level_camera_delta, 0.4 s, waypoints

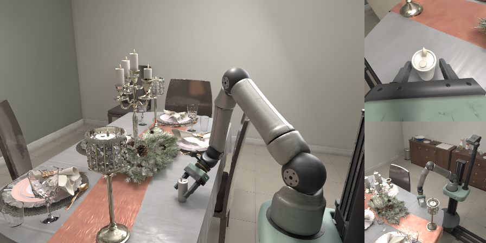R 13 630 969, -65 63 -42, -54 0 84, 67. Base. Camera 680, 1 31 95, 100 -2 0

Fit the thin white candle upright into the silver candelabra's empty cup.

R499500500500500500460 B500500500
